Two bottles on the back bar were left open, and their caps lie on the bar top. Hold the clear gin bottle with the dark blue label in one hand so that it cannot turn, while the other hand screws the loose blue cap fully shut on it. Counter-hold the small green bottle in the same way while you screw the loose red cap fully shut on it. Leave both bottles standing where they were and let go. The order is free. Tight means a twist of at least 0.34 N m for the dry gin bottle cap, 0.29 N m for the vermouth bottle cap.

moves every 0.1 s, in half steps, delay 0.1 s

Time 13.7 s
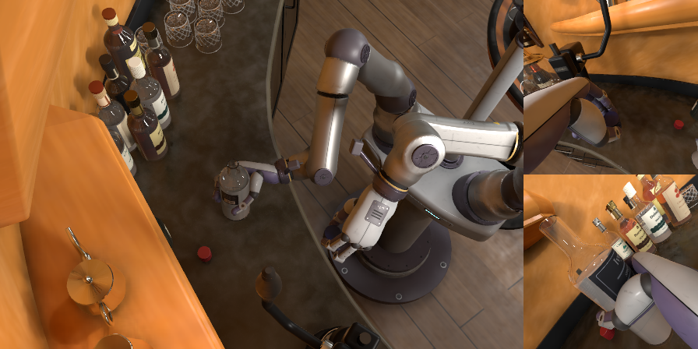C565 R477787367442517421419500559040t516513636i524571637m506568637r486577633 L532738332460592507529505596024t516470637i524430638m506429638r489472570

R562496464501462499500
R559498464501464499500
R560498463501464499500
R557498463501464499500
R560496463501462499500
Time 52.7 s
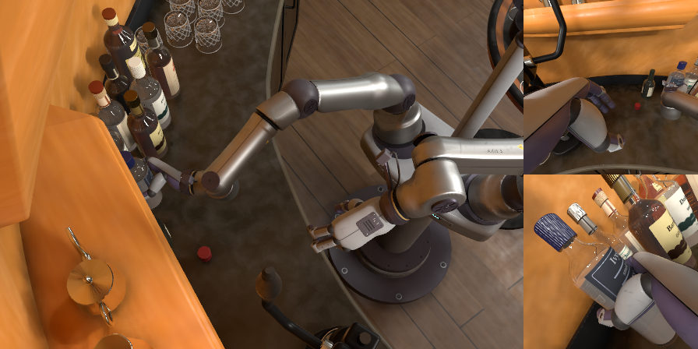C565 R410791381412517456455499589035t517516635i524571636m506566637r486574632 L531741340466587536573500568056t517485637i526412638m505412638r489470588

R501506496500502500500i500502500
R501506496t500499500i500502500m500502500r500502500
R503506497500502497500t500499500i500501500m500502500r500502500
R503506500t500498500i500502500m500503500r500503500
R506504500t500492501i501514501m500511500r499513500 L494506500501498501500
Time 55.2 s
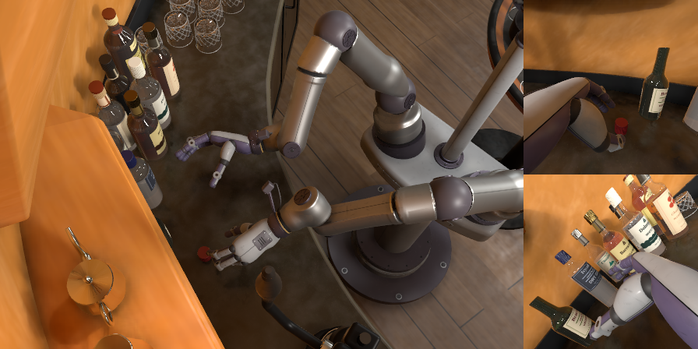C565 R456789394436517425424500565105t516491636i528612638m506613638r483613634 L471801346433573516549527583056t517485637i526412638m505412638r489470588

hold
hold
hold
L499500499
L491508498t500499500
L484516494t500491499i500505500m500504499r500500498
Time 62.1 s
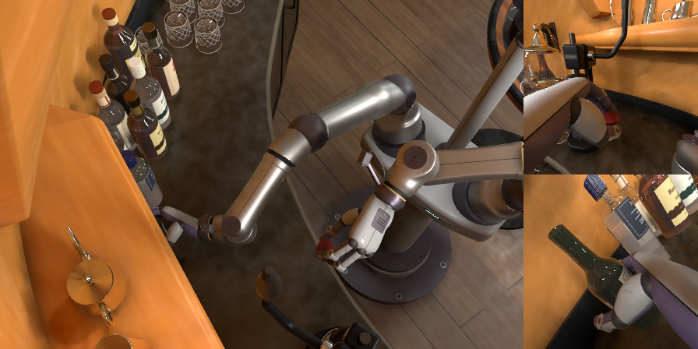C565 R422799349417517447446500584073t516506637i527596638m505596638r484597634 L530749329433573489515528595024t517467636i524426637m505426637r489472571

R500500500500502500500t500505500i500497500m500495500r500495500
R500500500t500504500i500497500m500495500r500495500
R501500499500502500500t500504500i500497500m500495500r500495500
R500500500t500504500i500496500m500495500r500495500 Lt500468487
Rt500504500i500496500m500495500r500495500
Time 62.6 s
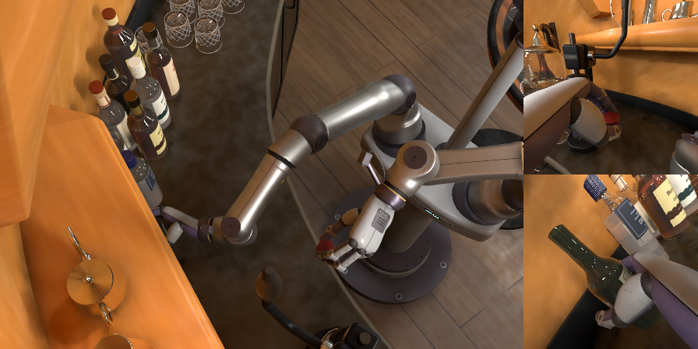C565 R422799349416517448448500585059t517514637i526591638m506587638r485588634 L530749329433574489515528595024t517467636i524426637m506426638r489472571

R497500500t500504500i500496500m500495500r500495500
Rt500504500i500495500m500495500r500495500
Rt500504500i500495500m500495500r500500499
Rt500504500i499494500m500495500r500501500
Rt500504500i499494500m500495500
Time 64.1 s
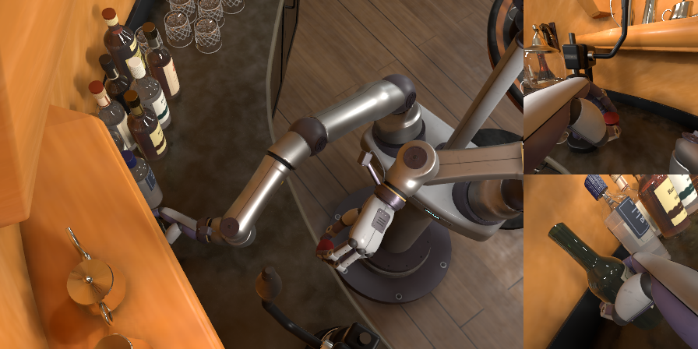C565 R421799348416517448448500585030t517528635i525577636m506573636r485583633 L530749329433573489515528595025t516468637i524427637m506427637r489472571

R505488497
R517478496
R541472493
R563472492
R581482487
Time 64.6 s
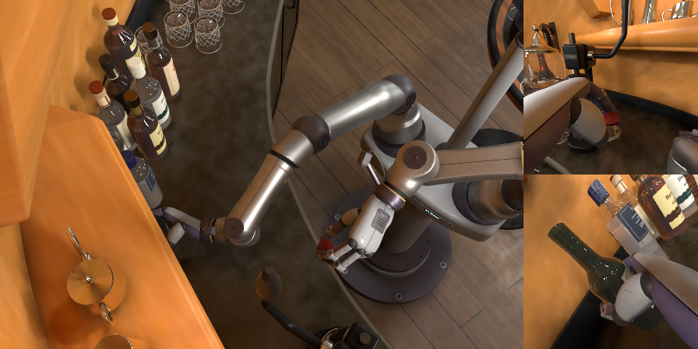C565 R427796347416517448447500585031t516528635i525577636m505573636r485583633 L530749329433574489515528595025t516468637i524427637m505427637r489472571

R590488486
R593494486501490499500
R592494491501480499500
R589494494501474499500
R580496494501468499500
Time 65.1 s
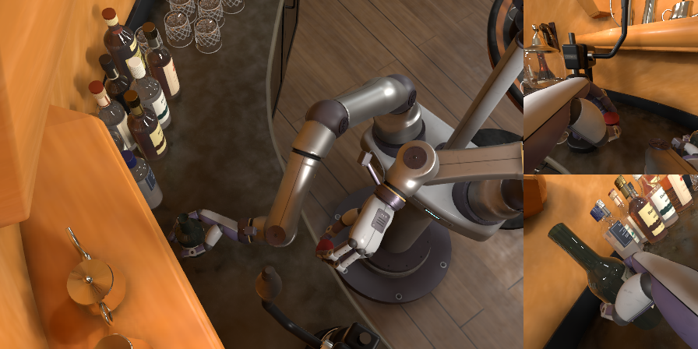C565 R452794343422517440439500579031t516528635i525577636m505573636r485583633 L530749329433574489515527595025t516468637i524427637m506427637r489472571

R571498496501464499500
R565498499501464499500
R558498498501464499500
R555498498501464499500
R552498498500464497500
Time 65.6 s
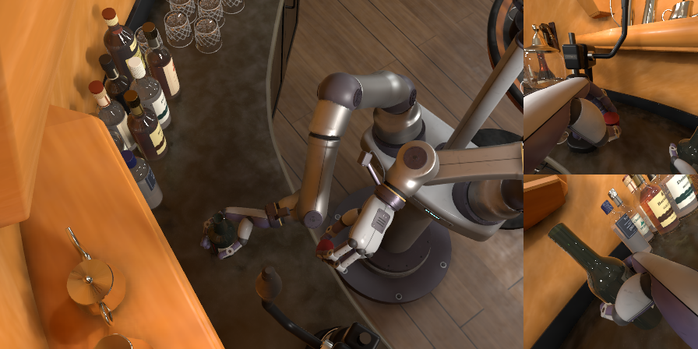C565 R472794341449517416415500552031t516528635i525577636m506573636r485583633 L530749329433574489515527595025t516468637i524427637m505427637r489472571

R552498498501464499500
R552498498501464499500
R552498498500464500500
R551498497500464500500 Lt504467487
R549500496501464499500
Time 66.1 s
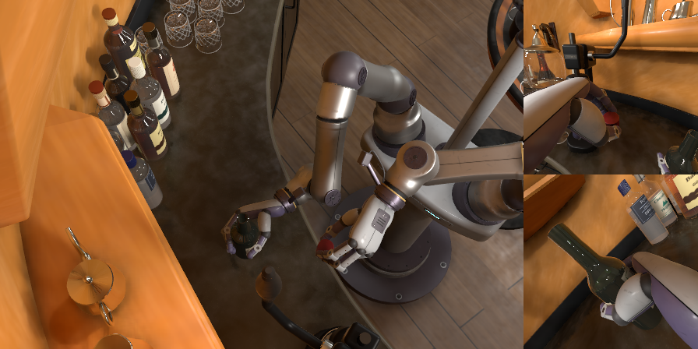C565 R487794340477517404403500524031t516528635i525577636m506573636r485583633 L530749329433574489515527595025t516468637i524427637m505427637r489472571

R549498496501464499500
R552498496503464500500
R552496496501462501500
R548498494500464500500 L499500501500498500500
R551498494500464500500 L491502513500492500500
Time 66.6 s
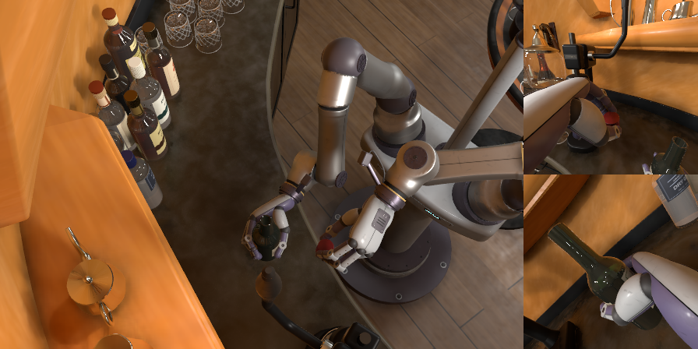C565 R502794338510517402401500489031t516528635i525577636m505573636r485583633 L530749329433574489515527595025t517468637i524427637m506427637r489472571

R551498494500464500500 L483504528500484500500
R549500493500464500500 L471506544499476499500
R549502493501466501500 L462508555499468499500
R538510496501476501500t504527493i499484497r500494499 L458512559500464500500
R527516497500486500500 L462518557500466500500
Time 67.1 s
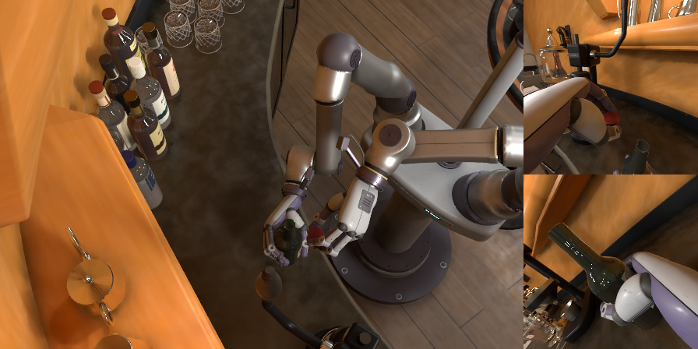C565 R519796336542517411410500457031t516528635i525577637m506573636r485583633 L522751340438574473491527596025t517468637i524427637m505427637r489472571

R518518498 L474526541499478499500
R513516498501498501500 L490528518
R504508498 L499516501500498500500
hold
R500502500503500500500
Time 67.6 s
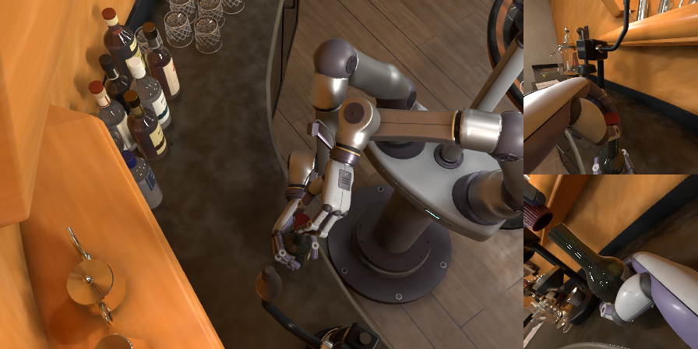C565 R522799336545517412411499454031t517528635i525578637m505573636r485583633 L519756346441574467482528594025t517468637i524427637m505427637r489472571

hold
hold
L495502490510500495500
L492504482519500490500
L490506478521500489500
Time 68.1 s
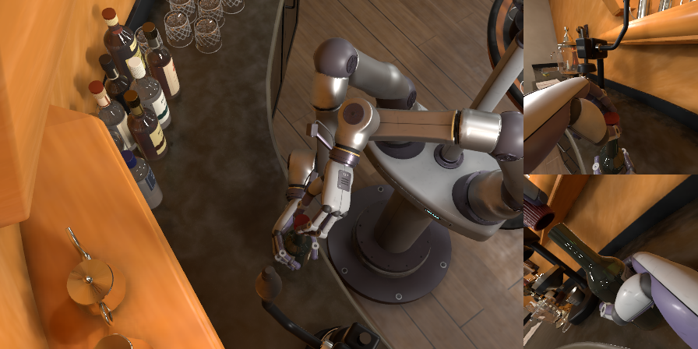C565 R522799336545517412411499454031t517528635i525578637m506573636r485583633 L518757344443577471482523596025t517468637i524427637m506427637r489472571

L492504482521502489500
L495506485522502490500
L497508492521500495500
L499508501513500498500
L502504507
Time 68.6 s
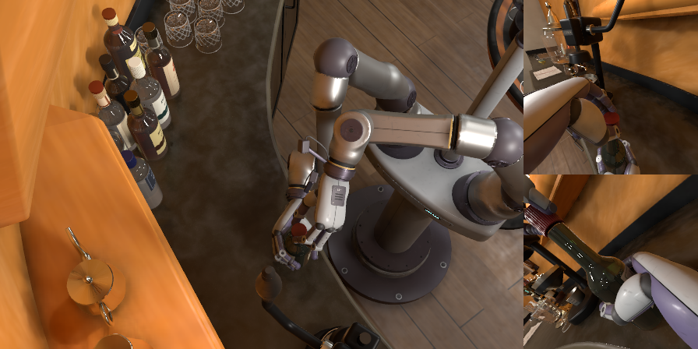C565 R522799336545518412411499454031t517528635i525578637m506573636r485583633 L517759341449585487484506599025t517468637i524427637m506427637r489472571

L503502508
L502502507
L502504507
L502504510499500499500
L502504510497500500500
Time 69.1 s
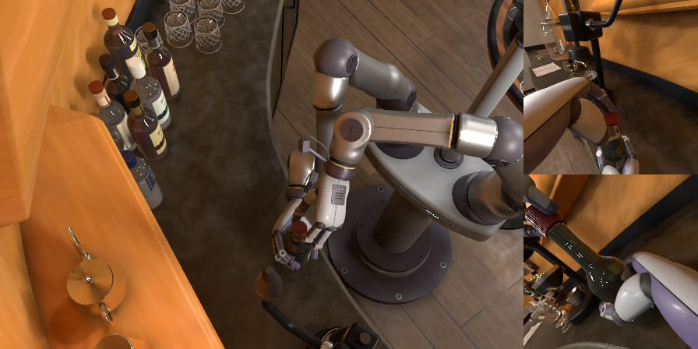C565 R522799336545518412411499454031t517528635i525578637m505573636r485583633 L517760343449585487484505599025t517468637i524427637m505427637r489472571

L503504508493500502500
L502506507486500504500
L500508506482500505500
L499508501483498504500
Rt502526493i499483496m500493498r500494499 L500508497486498504500
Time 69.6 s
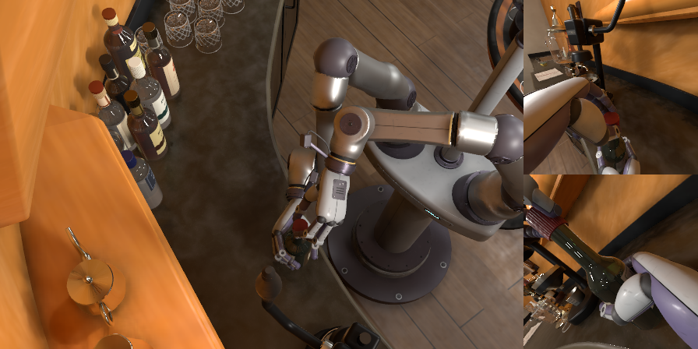C565 R522799336545518412411499454031t517528635i525578637m506573636r485583633 L518761344447581476483517597024t517468637i524427637m505427637r489472571

hold
hold
Lt501467487
hold
L499502499
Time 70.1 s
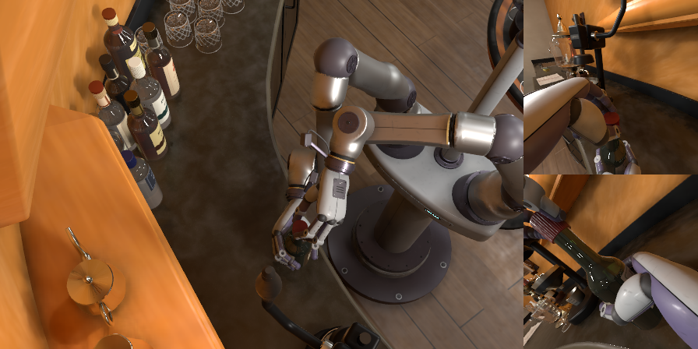C565 R522799336545518412411499454031t517528635i525578637m505573636r485582633 L518762344446580474483520596024t517468637i524427637m506427637r489472571

L500508500
L500514500
L500516500
L500516500
L501510501
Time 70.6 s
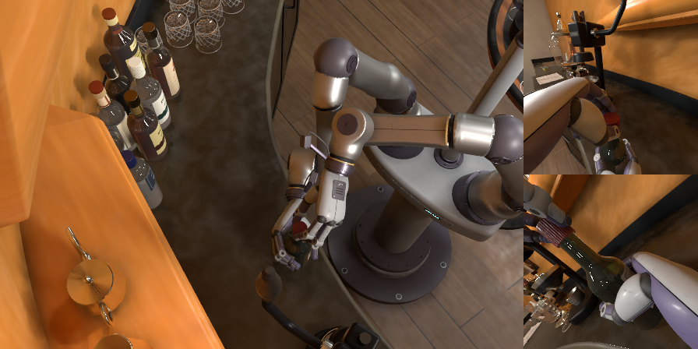C565 R522799336545518412411499454031t517528635i525578637m506573636r485582633 L518765344446580474483520596024t517468637i524427637m506427637r489472571

L500504500499504501500
L500504497499518499500
L501502496499534499500
L500502494500552500500
L501502493501566501500
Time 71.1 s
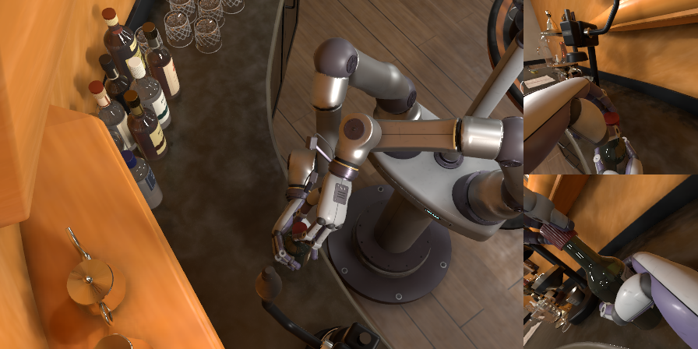C565 R522799336545518412411500454031t517528635i525578637m506573636r485582633 L517765344441580486506521597024t517468637i524427637m506427637r489472571

L503502494500570500500
L503502494500568500500
Rt501526494i499484497 L501502496500558500500
L501502496500546500500
L500502497501528501500
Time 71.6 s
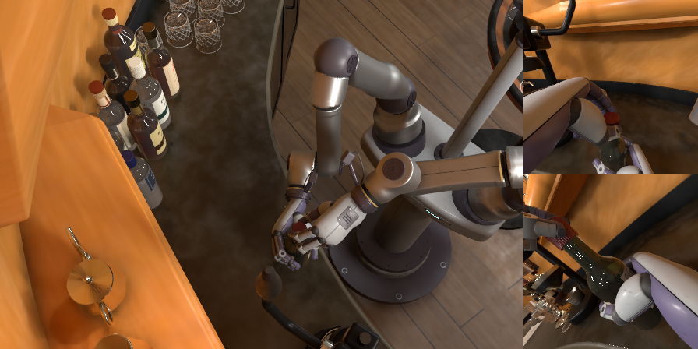C565 R522799336545518412411500454031t517527635i525578637m506573636r485582633 L518765344442580517554522581024t517468637i524427637m506427637r489472571

hold
L499502501500502500500
hold
hold
Lt500475492i499511497m500513495
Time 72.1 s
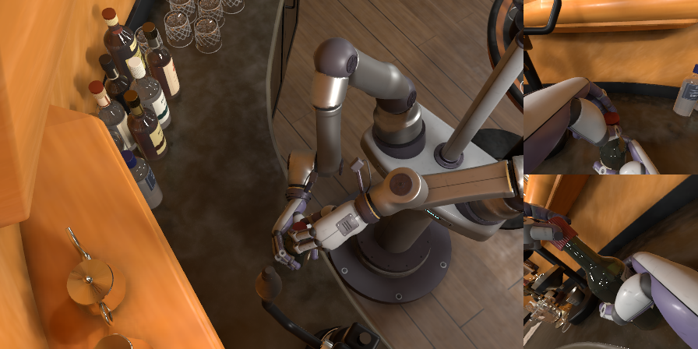C565 R522799336545518412411500454032t517527635i525578637m505573636r485582633 L518765344444580522560521577024t517468637i524427637m506427637r489472571

L499502499500498500500t500491498i500504499m500505498
L499502499501496499500t500501500i500499500m500499500
L499502501501492499500t500501500m500498500
L497502503501478496500t500501500i500498500m500498500
L497500503503460494500t500501500i500498500m500498500
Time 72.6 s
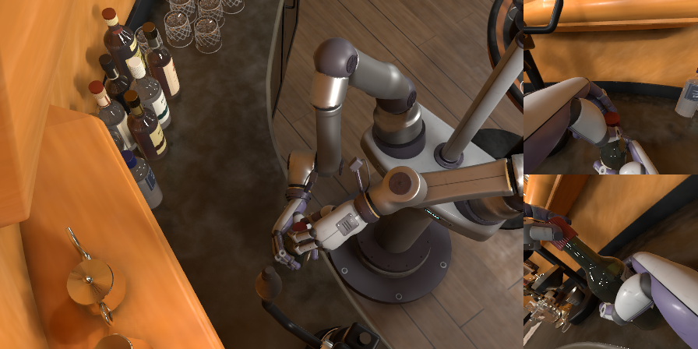C565 R522799336545518412411500454032t517527635i525578637m505573636r485582633 L518765344443580519556520580029t517471637i525426637m506425637r489472571

L497500503507440493500t500506499i501494500m500495500r500500503
L499500504509426492500t500508499m500494500r500499509
L497500506511422491500t499506499m500497500r500499510
L497500506511420491500t499502500r500498510
L499502507511424494500t500499500r500498509
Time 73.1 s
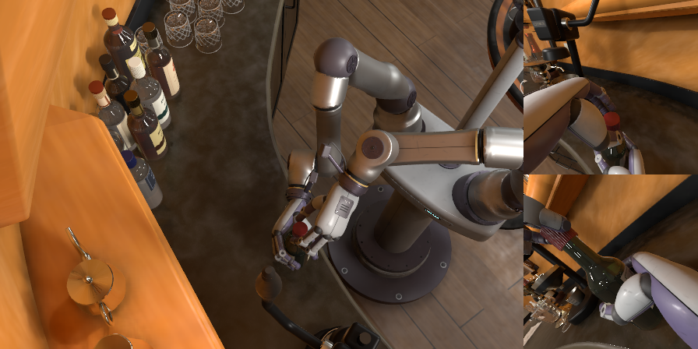C565 R522799336545518412411500454032t517527635i525578637m505573636r485582633 L517765344446584492500510600043t517479636i525420637m505420637r489471580

L497502506511426497500
L497502503510434498500r500499504
L497502503508446500500
L500502503506466500500
hold
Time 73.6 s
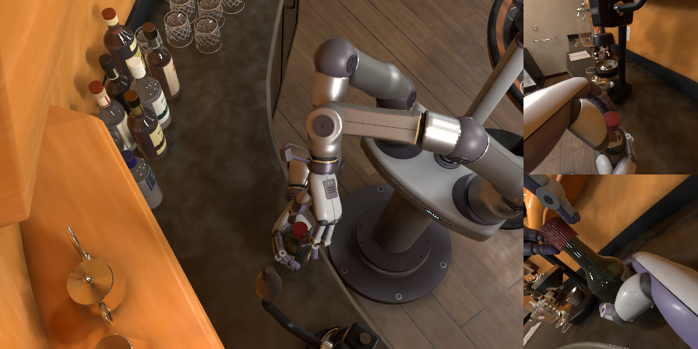C565 R522799336545518412411500454032t517527635i525578637m505573636r485582633 L518766344458586472445500584041t517478636i525419637m506420637r489469588

Rt501527493i499484497r500494498
hold
Lm500501500
Lt500496500i500503500m500504500
L503500500500502500500
Lm500504500
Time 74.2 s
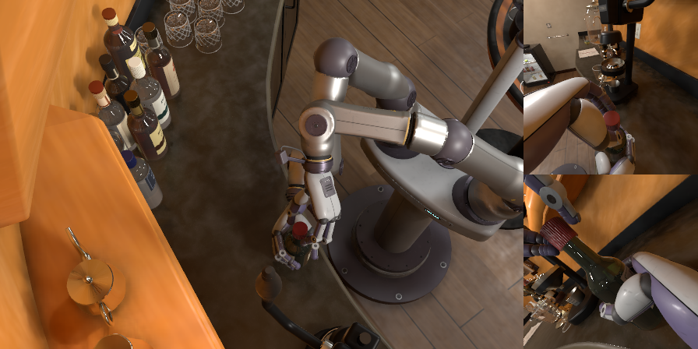C565 R522799336545517412411500454032t517527635i525578637m505573636r485582632 L518766344459587471443500582035t517474636i525422637m506424637r489469588

L500500500500502500500t500497501i500503501m500504501
Lm500504501
L501500499500502500500t500497500i500504500m500505500
L501500499500504500500t499495500i499506500m500500499
L500500500500506500500t499499500i499506500
